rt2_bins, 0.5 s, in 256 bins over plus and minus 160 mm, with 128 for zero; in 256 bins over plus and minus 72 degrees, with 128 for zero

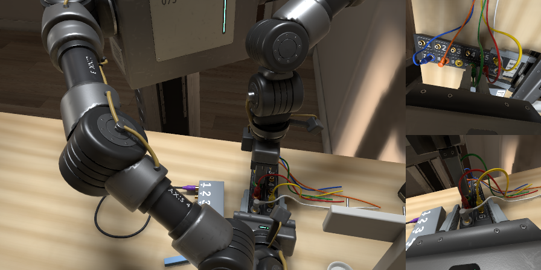R 499 -29 34, -77 60 -24, 61 79 0, 60. L 459 -15 64, 0 0 -100, 79 -61 0, 11. Base. Camera 798 -320 586, -65 33 -68, 45 89 0

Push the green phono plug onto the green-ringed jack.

0 128 128 128 128 128 128 139 126 128 126 128 128 128 255 128 128 128
